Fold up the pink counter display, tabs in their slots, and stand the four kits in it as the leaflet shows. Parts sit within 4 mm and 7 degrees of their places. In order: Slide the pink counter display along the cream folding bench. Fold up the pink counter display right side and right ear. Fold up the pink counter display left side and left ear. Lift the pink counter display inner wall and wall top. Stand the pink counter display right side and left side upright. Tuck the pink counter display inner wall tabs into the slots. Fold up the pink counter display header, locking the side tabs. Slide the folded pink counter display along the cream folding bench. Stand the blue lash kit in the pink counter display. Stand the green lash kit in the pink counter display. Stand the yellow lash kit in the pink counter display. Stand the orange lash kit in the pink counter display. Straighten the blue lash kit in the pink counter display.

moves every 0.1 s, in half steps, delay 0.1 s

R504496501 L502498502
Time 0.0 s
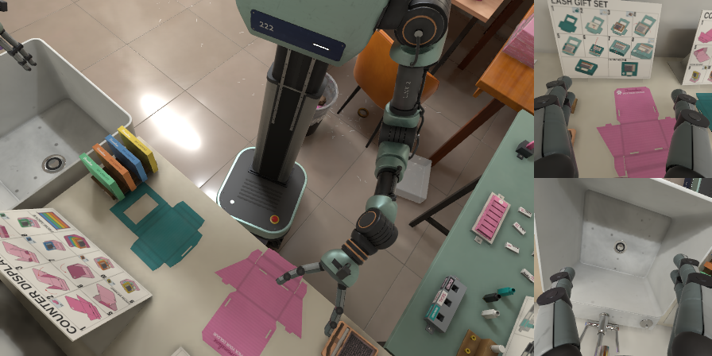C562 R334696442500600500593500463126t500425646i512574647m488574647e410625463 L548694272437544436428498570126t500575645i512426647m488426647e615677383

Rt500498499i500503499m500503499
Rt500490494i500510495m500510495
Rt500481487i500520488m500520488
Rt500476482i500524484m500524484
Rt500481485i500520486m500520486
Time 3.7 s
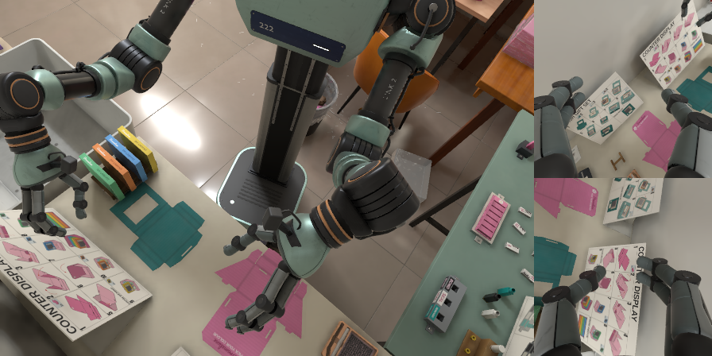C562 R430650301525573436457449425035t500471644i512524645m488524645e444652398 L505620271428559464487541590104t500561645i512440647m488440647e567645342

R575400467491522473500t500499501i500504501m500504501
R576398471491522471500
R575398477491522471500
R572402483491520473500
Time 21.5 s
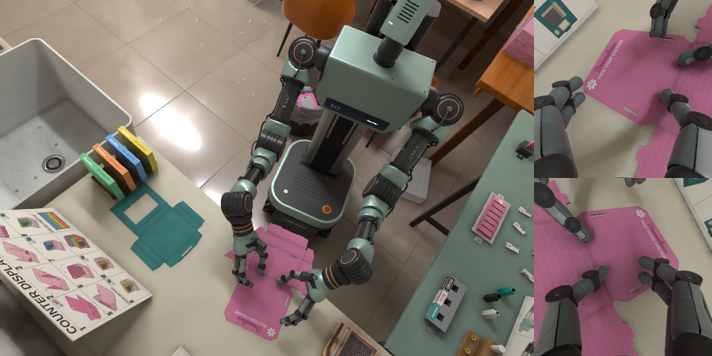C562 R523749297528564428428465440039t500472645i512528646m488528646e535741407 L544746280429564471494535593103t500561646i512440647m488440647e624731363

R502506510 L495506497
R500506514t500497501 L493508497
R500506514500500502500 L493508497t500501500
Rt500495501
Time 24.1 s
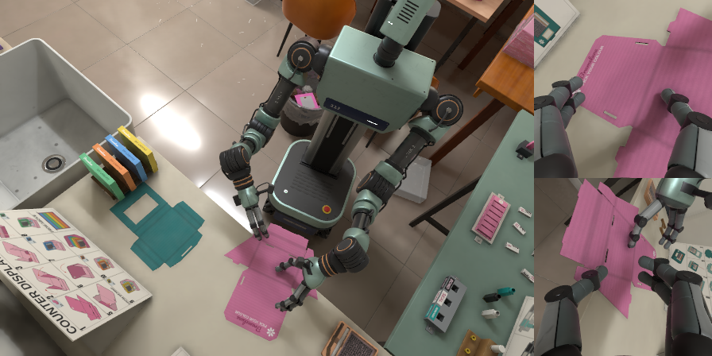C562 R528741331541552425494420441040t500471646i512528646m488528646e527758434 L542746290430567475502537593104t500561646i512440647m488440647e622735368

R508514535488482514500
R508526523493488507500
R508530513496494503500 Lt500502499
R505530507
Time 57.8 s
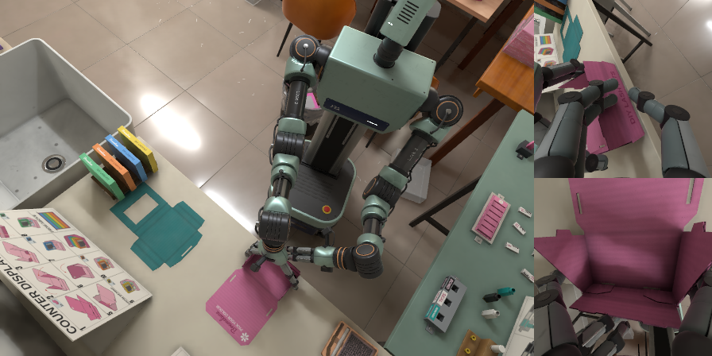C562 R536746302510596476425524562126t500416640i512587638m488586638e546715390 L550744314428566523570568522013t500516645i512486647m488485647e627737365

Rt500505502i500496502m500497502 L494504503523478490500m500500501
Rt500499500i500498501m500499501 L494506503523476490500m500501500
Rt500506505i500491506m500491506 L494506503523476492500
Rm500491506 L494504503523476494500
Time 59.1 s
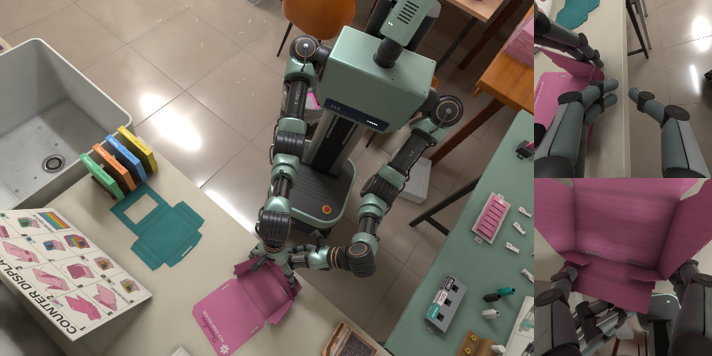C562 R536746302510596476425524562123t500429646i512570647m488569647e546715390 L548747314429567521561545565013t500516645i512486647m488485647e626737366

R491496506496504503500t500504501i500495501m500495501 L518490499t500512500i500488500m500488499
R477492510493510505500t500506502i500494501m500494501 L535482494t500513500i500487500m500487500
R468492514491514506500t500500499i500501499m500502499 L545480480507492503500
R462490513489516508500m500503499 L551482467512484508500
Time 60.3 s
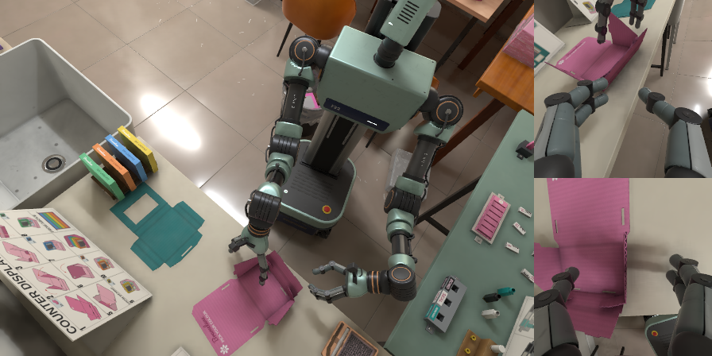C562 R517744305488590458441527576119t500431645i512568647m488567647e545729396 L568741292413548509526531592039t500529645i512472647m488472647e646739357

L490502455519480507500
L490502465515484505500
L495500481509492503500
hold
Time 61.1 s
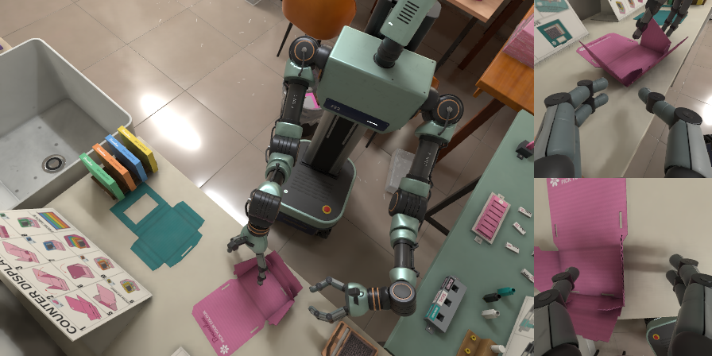C562 R516744305487590458441527576118t500432645i512568647m488567647e545730397 L566742280409542503510516598039t500529645i512472647m488472647e645732353

Ri500493502m500493502
Rt500509502i500493501m500493501
Rt500509502i500493501m500493501
Rt500509502i500493501m500493501
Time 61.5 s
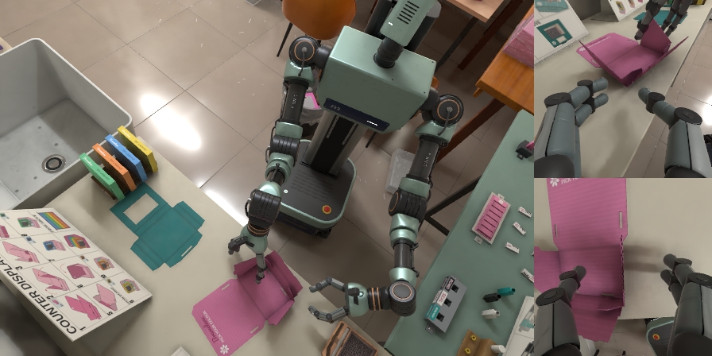C562 R516744305487590458441527576098t500443648i512559649m488558649e545730397 L566742280409542503510516598039t500529645i512472647m488472647e645732353

Rt500509501i500493501m500493501
Rt500509501i500493501m500493501
Rt500509501i500493501m500493501
Rt500509501i500493501m500493501
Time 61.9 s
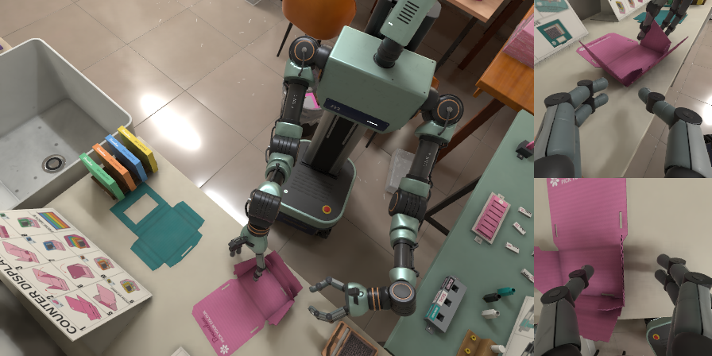C562 R516744305487590458441527576082t500452650i512552650m488551650e545730397 L566742280409542503510516598039t500529645i512472647m488472647e645732353

Rt500510500i500493500m500493500
Rt500511499i500493500m500493500
Rt500496497i500510496m500510496
Rt500493496i500507497m500508497
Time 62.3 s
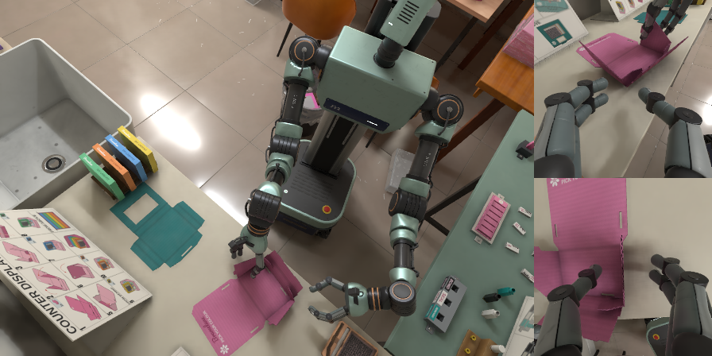C562 R516744305487590458441527576063t500464650i512544650m488544650e545730397 L566742280409542503510516598039t500529645i512472647m488472647e645732353

Rt500500496i500506497m500505497
Rt500498497i500499498
Rt500503498i500497499m500497499
Rt500505500i500495500m500496500
Rt500504500i500494500m500495500
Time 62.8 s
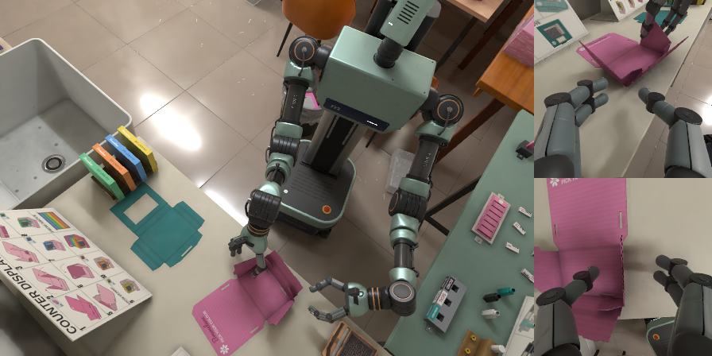C562 R516744305487590458441527576073t500459645i512550646m488549647e545730397 L566742280409542503510516598039t500529645i512472647m488472647e645732353

Rt500504500i500494500m500495500
Rt500505500i500495500m500495500
Ri500495500m500495500
Rt500505500i500495500m500495500
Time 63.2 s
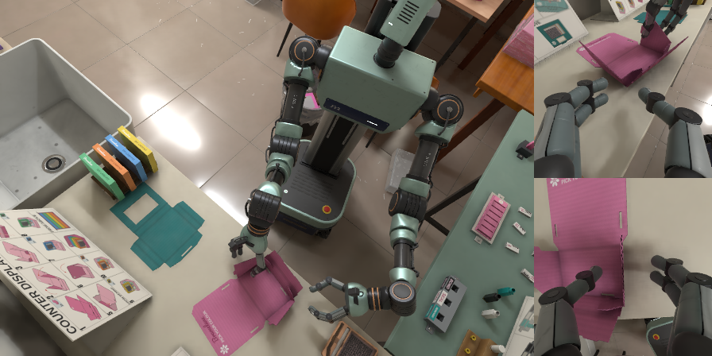C562 R516744305487590458441527576061t500465646i512543646m488544647e545730397 L566742280409542503510516598039t500529645i512472647m488472647e645732353

Rt500505500i500495500m500495500
Rt500505500i500495500m500495500
Rt500505500i500495500m500495500
Rt500505500i500495500m500495500
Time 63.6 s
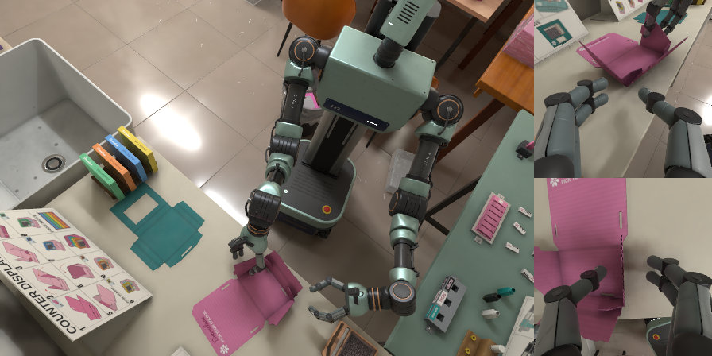C562 R516744305487590458441527576051t500470646i512539646m488539647e545730397 L566742280409542503510516598039t500529645i512472647m488472647e645732353

Rt500505500i500495500m500495500
Rt500505500i500495500m500495500
Rt500505500i500495500m500495500
Rt500505500i500495500m500495500
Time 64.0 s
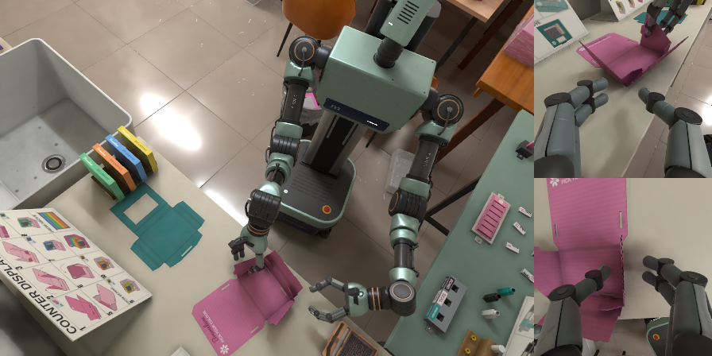C562 R516744305487590458441527576038t500477646i512532646m488533647e545730397 L566742280409542503510516598039t500529645i512472647m488472647e645732353

Rt500505500i500495500m500495500
Rt500505500i500495500m500495500
Rt500505500i500495500m500495500
Rt500505500i500495500m500495500
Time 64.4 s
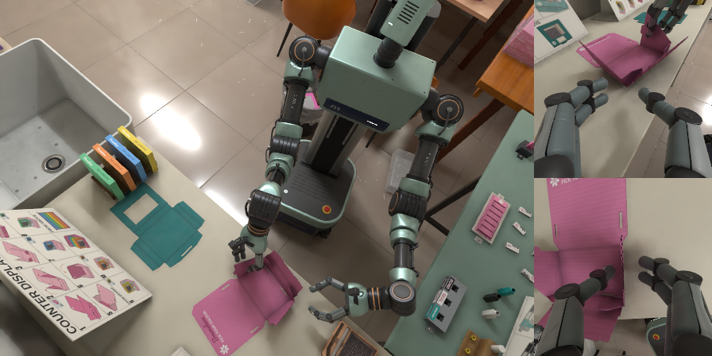C562 R516744305487590458441527576027t500483646i512527646m488527647e545730397 L566742280409542503510516598039t500529645i512472647m488472647e645732353

Rt500505500i500495500m500495500
Rt500505500i500495500m500495500
Rt500505500i500495500m500495500
Rt500505500i500495500m500495500
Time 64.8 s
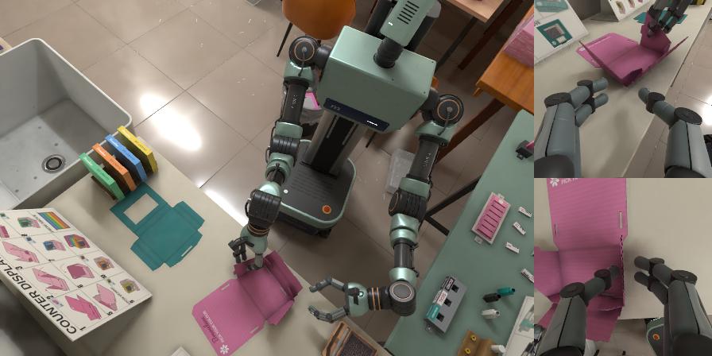C562 R516744305487590458441527576015t500489646i512521646m488521647e545730397 L566742280409542503510516598039t500529645i512472647m488472647e645732353

Rt500505500i500495500m500495500
Rt500504500i500495500m500495500
Ri500495500m500495500
Ri500495500m500495500
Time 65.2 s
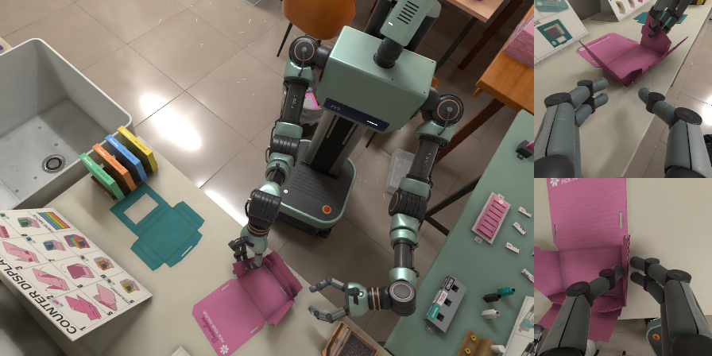C562 R516744305487590458441527576004t500494646i512516647m488516647e545730397 L566742280409542503510516598039t500529645i512472647m488472647e645732353

Ri500495500m500495500
Ri500495500m500495500
Ri500499500m500495500
Ri500501500m500494500
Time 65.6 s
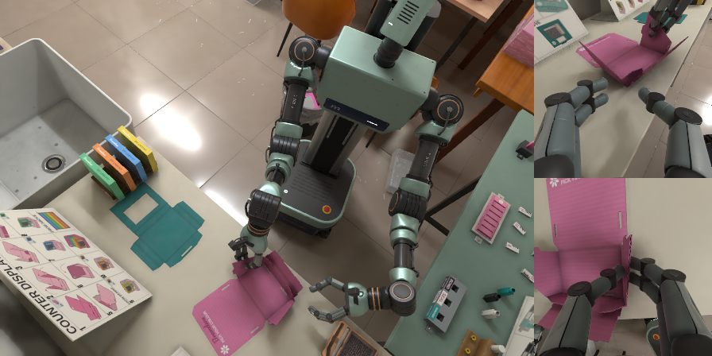C562 R516744305487590458441527576000t500494646i512512647m488511647e545730397 L566742280409542503510516598039t500529645i512472647m488472647e645732353

Rt500505498i500496499m500497499
Rt500513494i500490496m500492496
Rt500520489i500484493m500487493
R501498504t500521487i500483492m500485492
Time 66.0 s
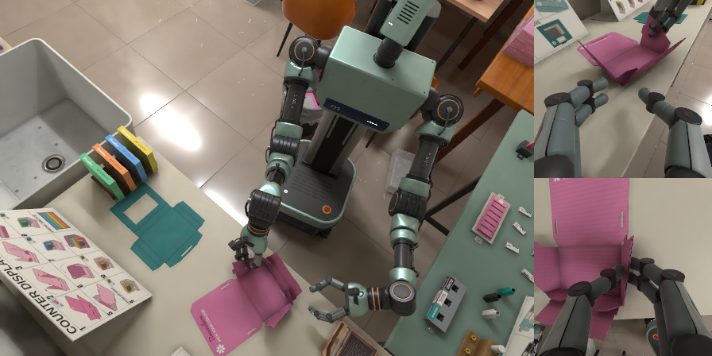C562 R516744305487590458441527576000t500495646i512511647m488509647e545730397 L566742280409542503510516598039t500529645i512472647m488472647e645732353

R504498510500496500500t500520488m500484492
R509498517500492500500
R512498522500488500500
R513496526500484500500
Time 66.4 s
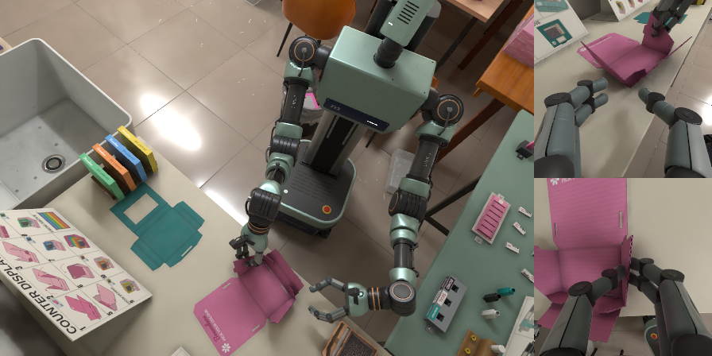C562 R517744307488590457439527574000t500496645i512510646m488509646e545732398 L566742280409542503510516598039t500529645i512472647m488472647e645732353

R513498526500484500500
R513498526500484500500
R515498526500484500500
R513498526500486500500
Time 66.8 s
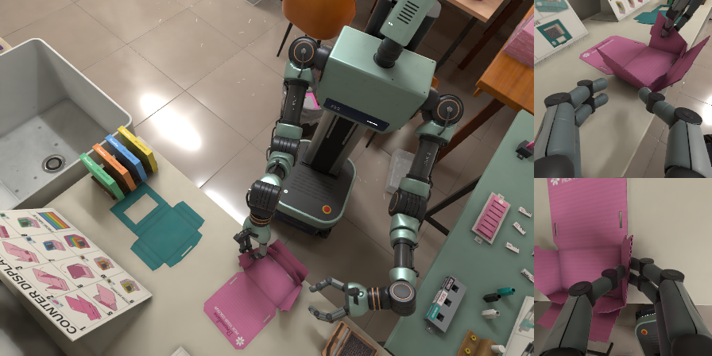C562 R520744313494590456429527565000t500496645i512510646m488509646e547737401 L566742280409542503510516598039t500529645i512472647m488472647e645732353

R513498526500486498500
R512498524500486500500
R510498521502488500500
R509498515502492500500
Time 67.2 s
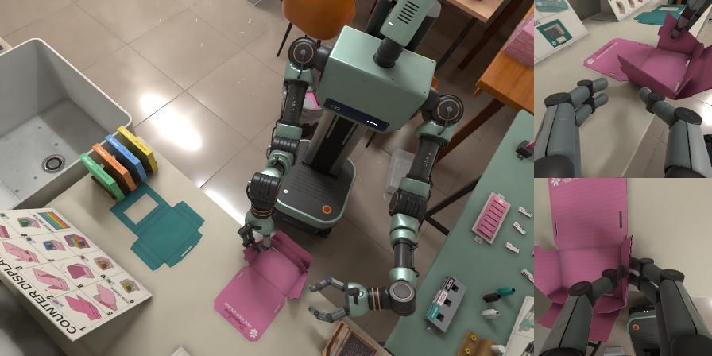C562 R523744318499590456423527557000t500496645i512510646m488509646e547740403 L565742280409542503510516598039t500529645i512472647m488472647e645732353

R503498508500496500500
hold
hold
Rt500515492i500487495m500487494
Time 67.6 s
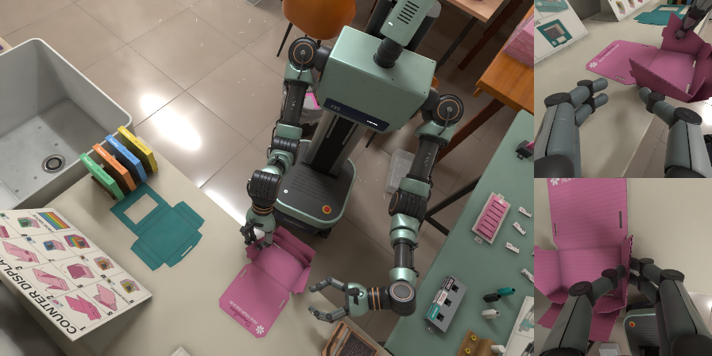C562 R524744319500590456421527555000t500496645i512510646m488509646e547740403 L565742280409542503510516598039t500529645i512472647m488472647e645732353

Rt500507497i500494498m500494498
Rt500499500i500501500m500501500
Rt500498500i500502500m500502500
Rt500497500i500503500m500503500
Rt500497500i500504500m500504500
Rt500487500i500510500m500510500
Rt500483500i500517500m500516500
Rt500479500i500523500m500522500
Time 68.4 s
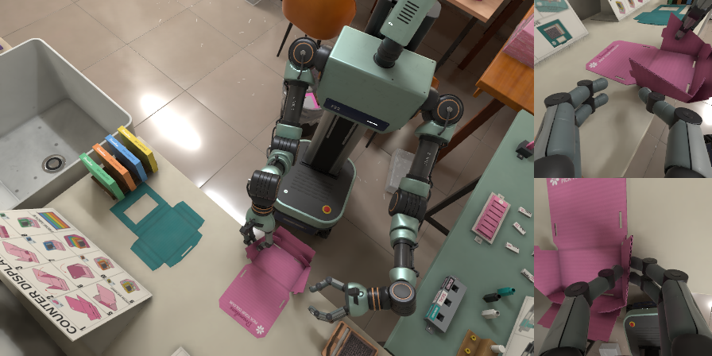C562 R524744319500590456421527555012t500487646i512518647m488516647e547740403 L566742280409542503510516598039t500529645i512472647m488472647e645732353

Rt500477501i500520501m500526500
Rt500473501i500526500m500523501
Rt500468501i500530500m500524500
Rt500466499i500533499m500528499
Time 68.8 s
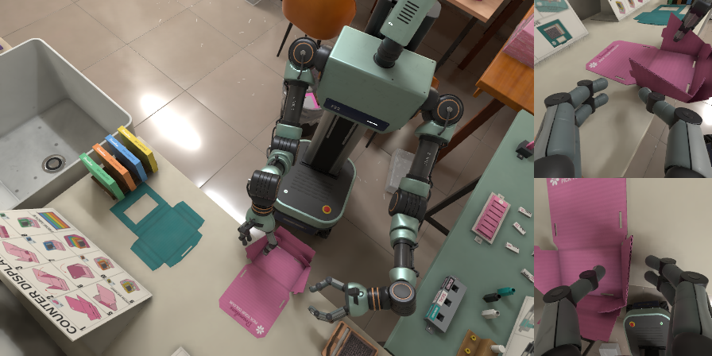C562 R524744319500590456421527555060t500463647i512540648m488541647e547740403 L566742280409542503510516598039t500529645i512472647m488472647e645732353

Rt500469497i500527496m500529497
Rt500471491i500524491m500529492
Rt500474487i500528485m500526489
Rt500475483i500527483m500526485
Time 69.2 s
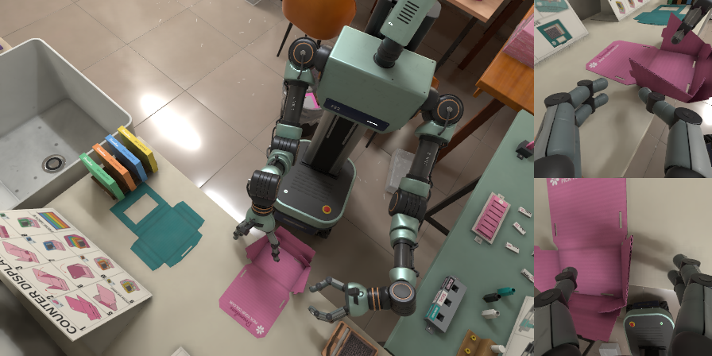C562 R524744319500590456421527555126t500425644i512576645m488574645e547740403 L566742280409542503510516598039t500529645i512472647m488472647e645732353

Rt500481485i500518488m500521486
Ri500509493
hold
Rt500500499i500499501m500501500
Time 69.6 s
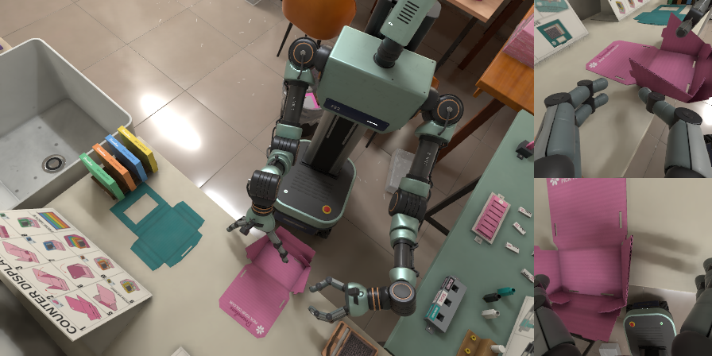C562 R524744319500590456421527555126t500400627i512600630m488599631e547740403 L566742280409542503510516598039t500529645i512472647m488472647e645732353

R503494493502500498500t500501501m500499501
R506490477505498495500t500505504i500495504m500495504
R508488466509498492500t500501502i500499501m500499501
R508486462509498492500t500506505i500496503m500496503
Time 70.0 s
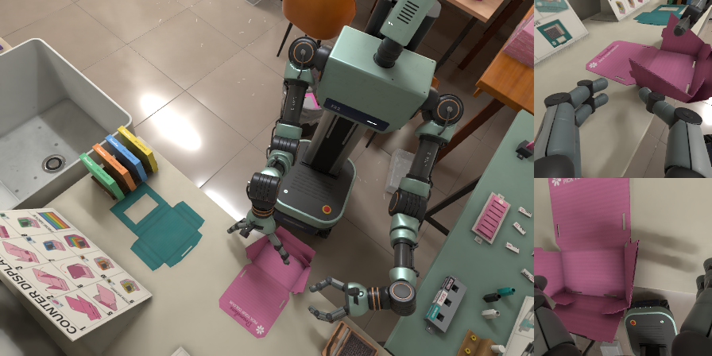C562 R525743316502591458422528556126t500400627i512600631m488598632e546737401 L566742280409542503510516598039t500529645i512472647m488472647e645732353

R507484460508498490500t500499500i500502498m500502498
R510484462508498490500t500504503i500498501m500498501
R510486464509498492500t500499499i500500499m500501498 L492496499
R508486466507498493500m500501499 L480496491500504500500
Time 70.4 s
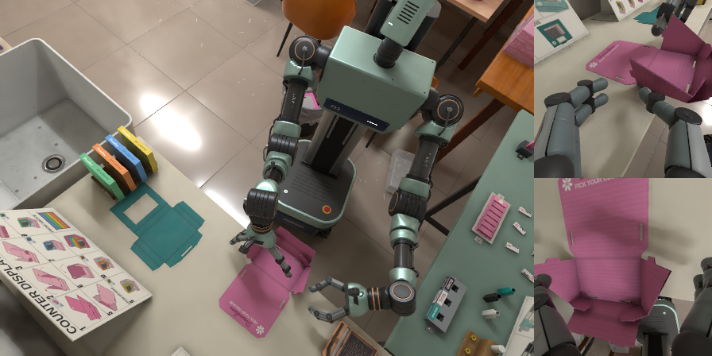C562 R527741308509593465423529557126t500402630i512598631m488597632e542725395 L565742280409542503510516598039t500529645i512472647m488472647e645732353

R510490474505500495500 L475496494
R515496481502500498500 L479496506
R522498488 L484498515
R524498488 L485496517
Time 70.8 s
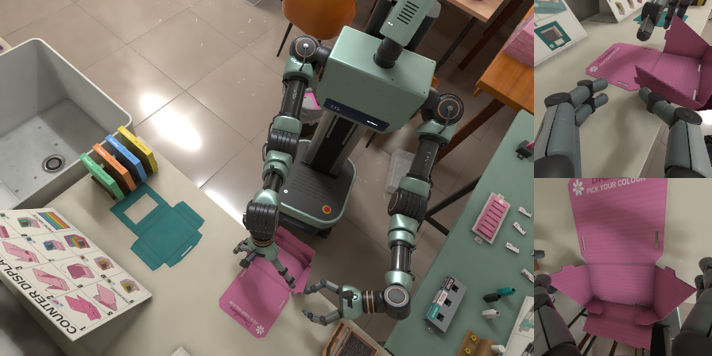C562 R529740301513594470423529557126t500402629i512596632m488598632e541714390 L561742279410542504512516598039t500529645i512472647m488472647e642727351

R520498488 L484498515
R518498489500500502500 L482498515
R517500491503500506500 L486498513
R511498494505500507500 L492498510
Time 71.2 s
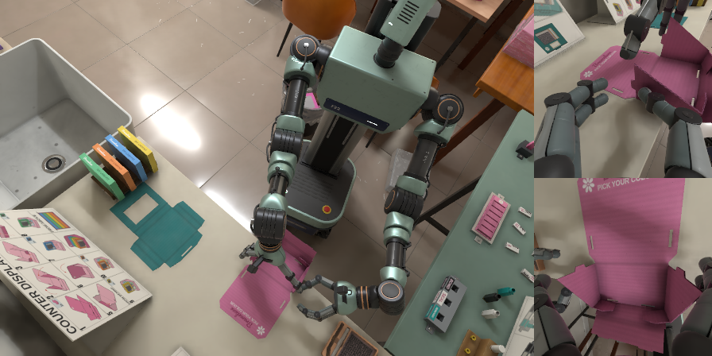C562 R534740298512595470423528557126t500402629i512596632m488598631e544711389 L557742282410542504512516598039t500529645i512472647m488472647e640729353

R506500499506500509500
R503500504506500511500
R501500506508500511500
R499500504508500509500
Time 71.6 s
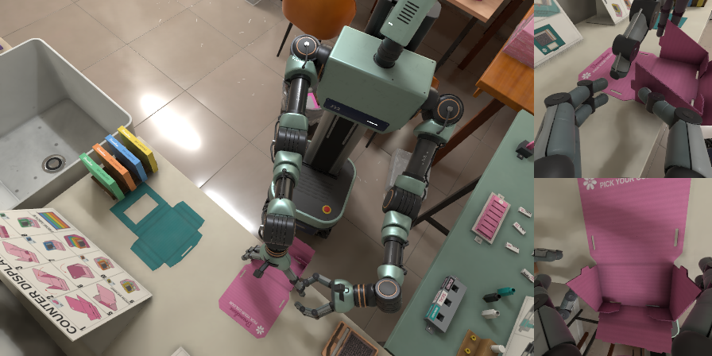C562 R535740297505597475421519558126t500402629i512596632m488598631e546704387 L556742283409542504512516598039t500529645i512472647m488472647e639730353

R499500504503500508500
hold
hold
Rt500504504i500494503m500494503
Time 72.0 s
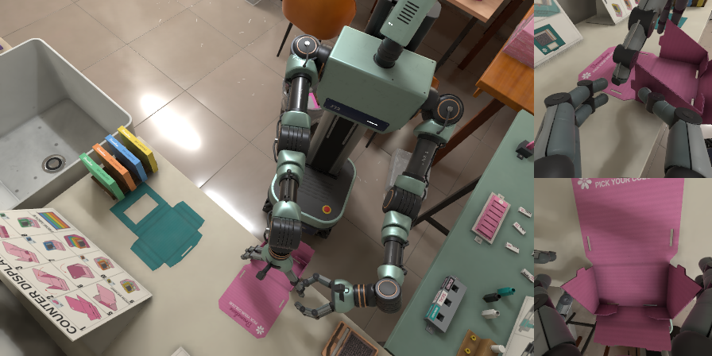C562 R535740297500597478420514559126t500402629i512596632m488598631e547702387 L556742283409542504512516598039t500529645i512472647m488472647e639730353

R499500506t500511509i500487508m500487508
Rt500512509i500488508m500487508
R499500506500498500500t500513509i500488508m500495503
R499498504t500512508i500490507m500505497
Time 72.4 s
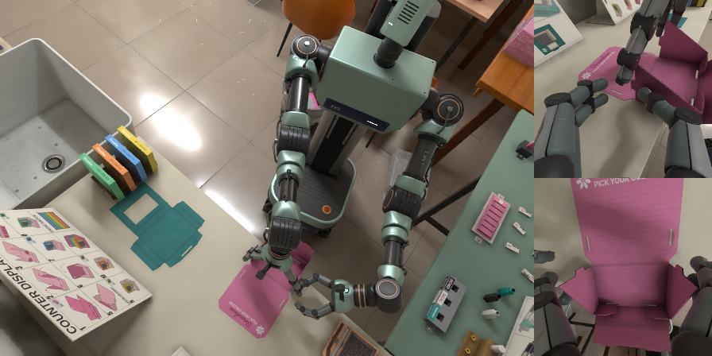C562 R535741297501598478420514559126t500410636i512587638m488589637e547703387 L556742283409542504512516598039t500529645i512472647m488472647e639730353

R497500505t500498499i500489507
Ri500489504
R499502506t500501500i500500499m500497502
Rt500507504i500501500m500494504
